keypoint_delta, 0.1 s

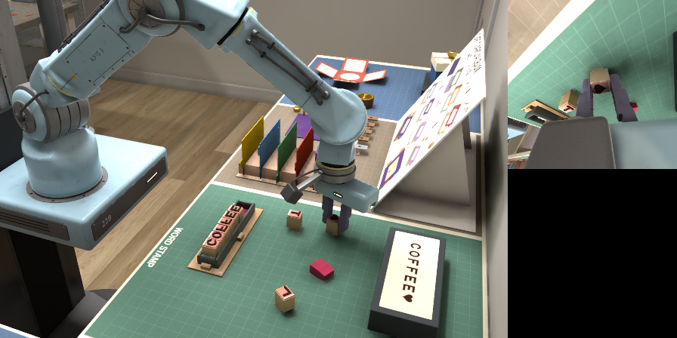R 135 533 720, 0 100 0, 73 0 -68, 23. Camera 563, 0 52 86, 100 0 0

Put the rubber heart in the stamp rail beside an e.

R498488502517501484483501514
